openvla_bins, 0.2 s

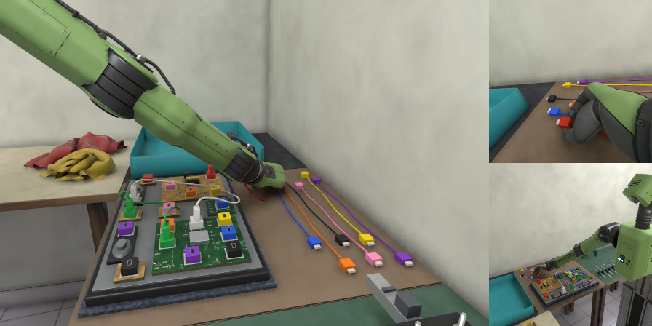R 52 58 907, -16 41 90, 98 -7 21, 15, tips 15 25 124, 15 68 125, 6 44 74, -10 40 66. Base. Camera 359, -1 -95 -32

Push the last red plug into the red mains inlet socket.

128 128 129 128 128 128 26 129 134 128 128 122 128 128 128 128 128 128 128 128 128 128
